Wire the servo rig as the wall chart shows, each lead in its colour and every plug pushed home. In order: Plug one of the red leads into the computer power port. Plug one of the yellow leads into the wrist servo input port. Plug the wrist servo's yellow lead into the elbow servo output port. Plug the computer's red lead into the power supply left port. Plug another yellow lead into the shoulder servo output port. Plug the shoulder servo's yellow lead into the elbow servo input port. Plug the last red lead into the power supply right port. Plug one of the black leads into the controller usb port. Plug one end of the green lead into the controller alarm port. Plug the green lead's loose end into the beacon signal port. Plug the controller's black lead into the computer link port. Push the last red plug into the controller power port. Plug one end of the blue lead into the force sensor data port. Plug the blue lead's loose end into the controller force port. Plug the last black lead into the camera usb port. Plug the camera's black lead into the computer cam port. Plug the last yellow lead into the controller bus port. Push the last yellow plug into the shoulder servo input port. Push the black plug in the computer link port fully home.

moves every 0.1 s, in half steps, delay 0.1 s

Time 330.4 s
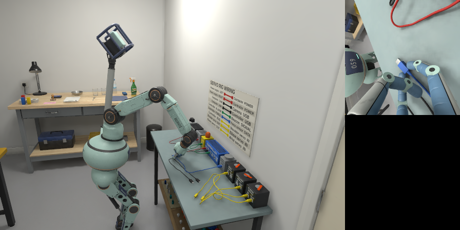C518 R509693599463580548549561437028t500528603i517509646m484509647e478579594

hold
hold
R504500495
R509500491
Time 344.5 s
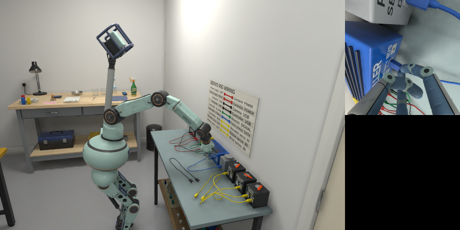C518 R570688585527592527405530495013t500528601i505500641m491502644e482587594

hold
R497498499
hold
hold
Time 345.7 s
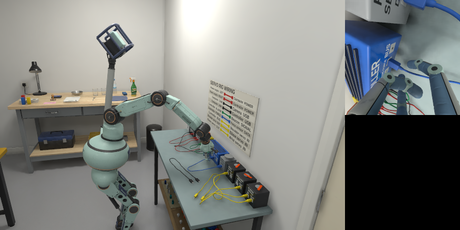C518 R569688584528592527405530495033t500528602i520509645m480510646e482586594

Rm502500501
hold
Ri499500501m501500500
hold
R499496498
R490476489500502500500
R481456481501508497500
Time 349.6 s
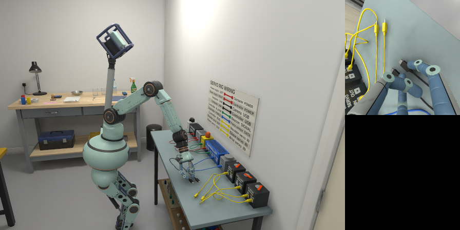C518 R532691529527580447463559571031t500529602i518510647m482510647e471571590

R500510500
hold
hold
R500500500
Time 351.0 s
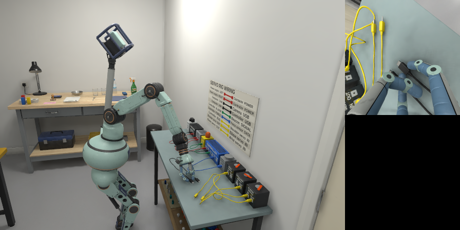C518 R532694528528580447463560571030t500529602i518510646m482510646e472573589

Ri492495501m509495500
Ri483490490m515491493
Ri484491490m514492493
Ri486496492m511498495
Ri488501495
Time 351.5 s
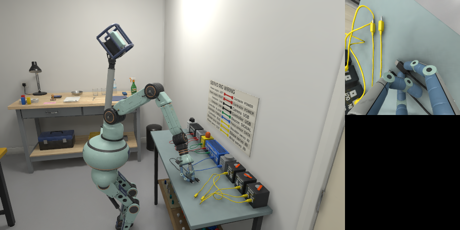C518 R532694528527580447463560571022t500528603i513503644m485504646e473573589

Ri489502496m512501495
Rm513500495
Rt500500499i490501496
hold
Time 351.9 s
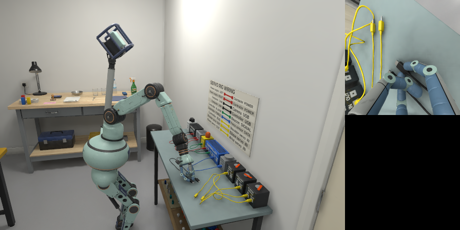C518 R532694528527580447463560571023t500528603i513504644m485506646e473573589

hold
hold
Ri483493490m517493491
Ri482493489m518492490
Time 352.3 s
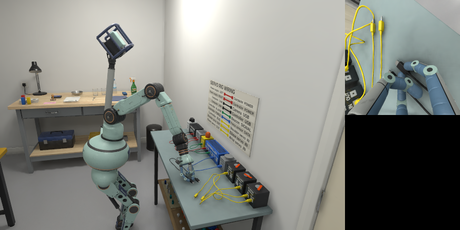C518 R532694528527580447463560571023t500528602i513505645m485506646e473573589

Rt500500501m518493490
Ri483498491m518497491
hold
hold
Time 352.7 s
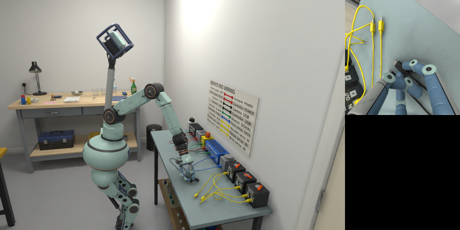C518 R532694528527580447463560571021t500528603i513501643m485502645e473573589

Rt500500498
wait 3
R499470507
R499438516499498498500
R499418528498494496500
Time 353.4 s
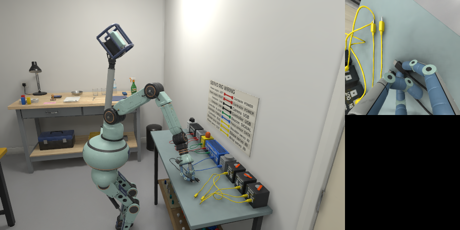C518 R532692529527580447463560571022t500528601i513501643m485502645e471571590

R497410538497494495500
R497406542495494494500
R498404544495492494500
R498406544495492491500
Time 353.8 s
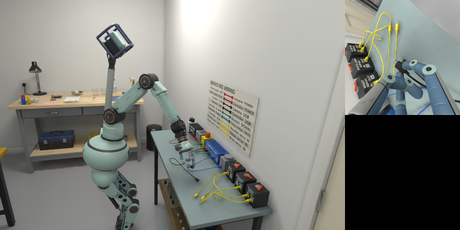C518 R532672537533577446463564568021t500528601i513501643m485502645e462558598

R497406542497492490500
R497408547495492491500
R495410550495490491500
R490416559497488490500
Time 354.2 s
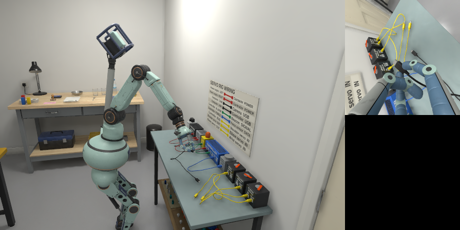C518 R532651547542573446463569563022t500528601i513501643m485502645e448546607

R485422566498488492500
R481434576499486494500
R478444584500484496500
R474458588499482498500
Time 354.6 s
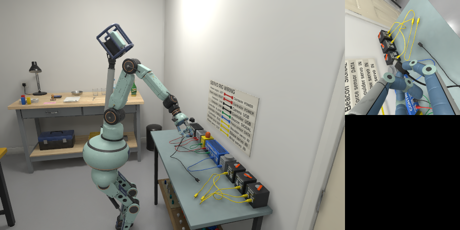C518 R529633561552568449462572557022t500528601i513501643m485502645e431537615

R471468592500480500500
R468480594503478501500
R465490597504476503500
R463498598504476503500
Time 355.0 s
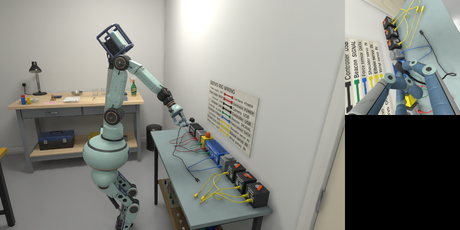C518 R523626582560568457454573551021t500528601i513501643m485502645e416533620

R463502598504474503500
R465502597503474505500
R463502598503472505500
R463502598505470504500
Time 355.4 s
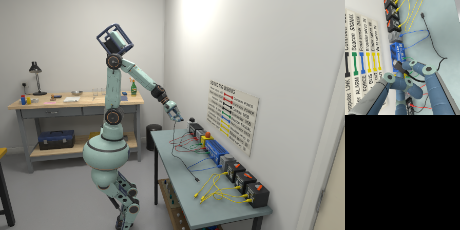C518 R515625604565569469444571542022t500528601i513501643m485502645e403532619

R463504598504470503500
R466504599504470503500
R467504596505470504500
R470508597505470506500
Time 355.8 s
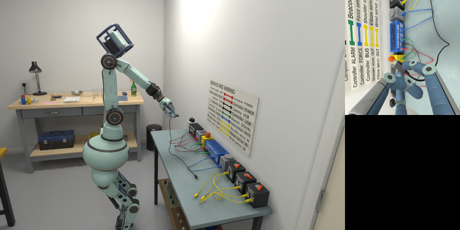C518 R508625626569571485435570530021t500528601i513501643m485502645e395532615

R474512602504468507500
R481518602500468509500
R489526600498472510500
R498534600498474513500
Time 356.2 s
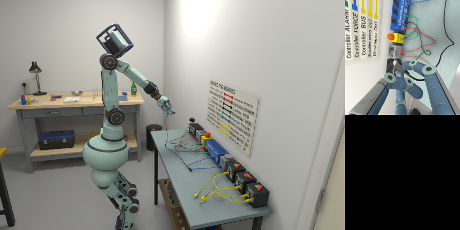C518 R502627648567574501427566515022t500528601i513501643m485502645e397532611

R506540598498476513500
R514548596495480512500
R520554594495482512500
R528558587495484512500
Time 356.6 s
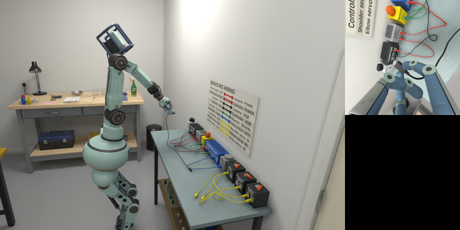C518 R503636669559580509420560500022t500528601i513501643m485502645e412533619

R533560580494488510500
R535562579496490509500
R536564578495490507500
R538564577497492506500
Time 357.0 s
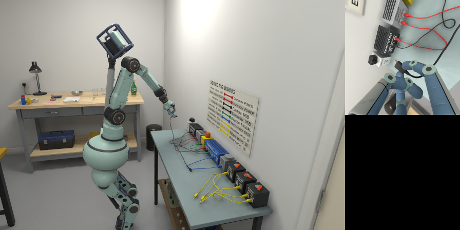C518 R509649688552585511416553489021t500528601i513501643m485502645e429539635

R537564575498492505500
R537564575497492504500
R537562575499492503500
R536562574501494502500
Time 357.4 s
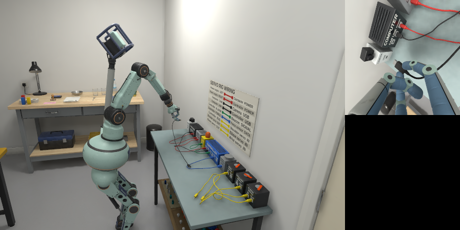C518 R517663705547588511414548482022t500528601i513501643m485502645e443550651

R537562571500494500500
R535558558
R534552543502498499500
R530542527
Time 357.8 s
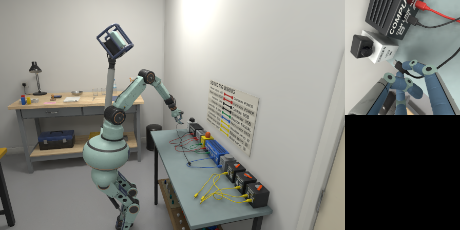C518 R525676719545588512414547479021t500528601i513501643m485502645e453564663

R525530514500500500500
R514516506
hold
R502500499502500499500
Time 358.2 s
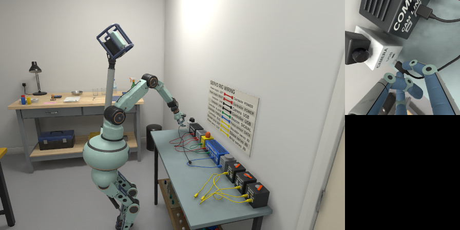C518 R530683724545589512414546478022t500528601i513501643m485502645e457571667

hold
hold
hold
hold
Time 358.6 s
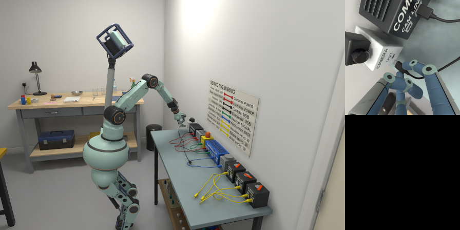C518 R530683723545588513414547479022t500528601i513501643m485502645e457571667

hold
hold
hold
hold
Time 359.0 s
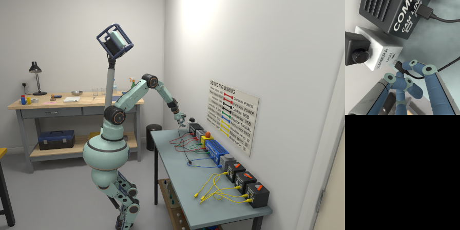C518 R530683723545588513414547479021t500528601i513501643m485502645e457571667

hold
hold
hold
hold
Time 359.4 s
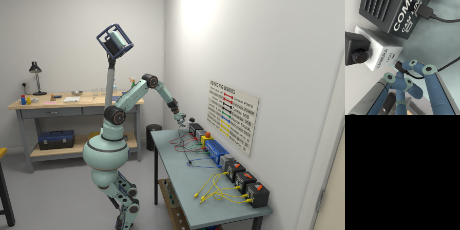C518 R530683723545588513414547479022t500528601i513501643m485502645e457571667

hold
R500502500
R504510498506500499500
R506518499512500498500
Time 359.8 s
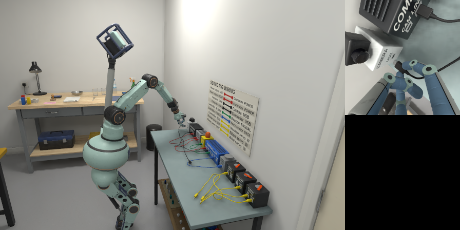C518 R530683723545588513414547479021t500528601i513501643m485502645e457571667

R508518498512502498500
R509516500512502498500
R510512502509500500500
R513506502
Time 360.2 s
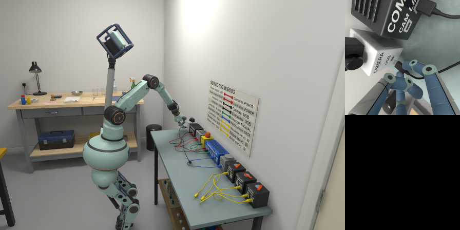C518 R532687723547586520415550484022t500528601i513501643m485502645e459572666

R513500502
R510500502
R508500503502500499500
R508500503
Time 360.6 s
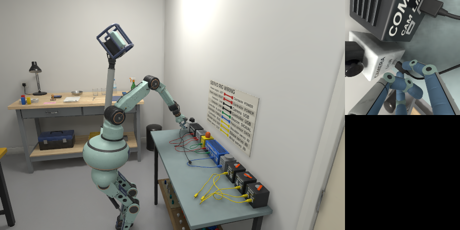C518 R534688724546586521415550484021t500528601i513501643m485502645e461574666

hold
R505500502
hold
hold
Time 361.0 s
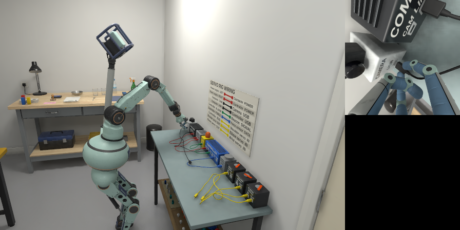C518 R535688724547586522415550485022t500528601i513501643m486504645e461574666

hold
R507500501
R510498502
R511496503
R508496507
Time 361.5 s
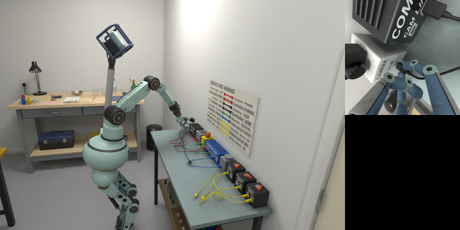C518 R536687724546586522415550485022t500528601i513502644m486506645e461574666

R509500509
R509504509
R507506505
R510506502
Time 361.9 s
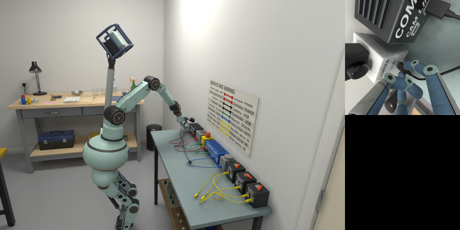C518 R536687725546586522415550485022t500528601i514504644m487506645e461575666

R511502499
hold
R508498503
R510498506
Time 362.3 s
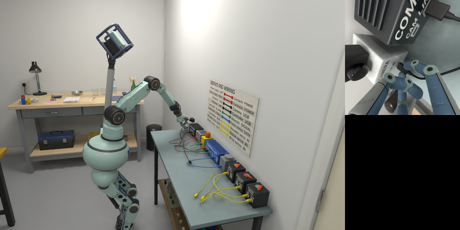C518 R536687724546586522415550485023t500528601i514504644m487507645e461575666

R508500507
R508504507
R510506506
R511506503
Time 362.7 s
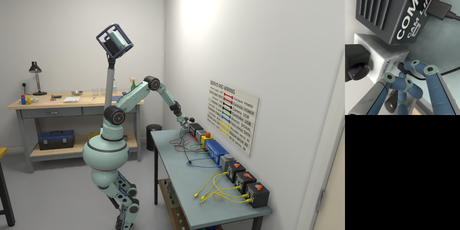C518 R537687725546586522415550485023t500528601i514504644m487508645e461575666

R509504500
R509502500
R511498503
R510498506
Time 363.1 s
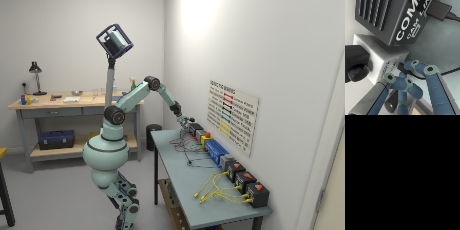C518 R537687724546586522415550485023t500528601i514504644m487508645e462575666

R508502507
R505504506
R509504504
R510502502
